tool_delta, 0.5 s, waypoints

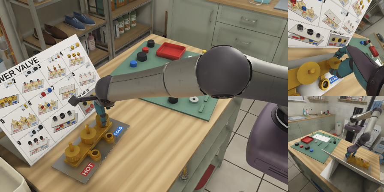R -155 658 665, -1 100 -2, -33 2 95, 39, tips 17 18 124, 23 72 125, 6 72 125, -10 43 56, -22 42 51. Base. Camera 1577, 0 64 77, 100 0 0

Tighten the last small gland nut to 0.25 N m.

R501500501498500623485t502538487i499483495m499484494r500500501l501500500 B500500500
